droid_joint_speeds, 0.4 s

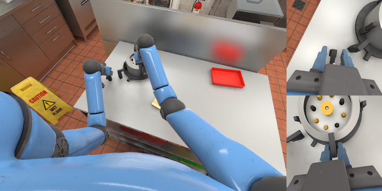R joints -33 47 67 -2 -98 7, 642 135 1027, 27 13 -95, 43 -90 0, 20. L joints 18 13 112 7 -91 -9, 584 351 979, 56 6 -83, 11 -99 1, 38. Torso joints 696. Base. Camera 97 14 1606, 50 11 -86, 21 -98 0

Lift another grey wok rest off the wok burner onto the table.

[0.07, -0.02, 0.26, 0.07, -0.23, -0.22, 0.89, -0.23, 0.37, -0.05, -0.24, -0.30, 0.35, 0.60, 0.000, 0.000, 0.000, 0.000]
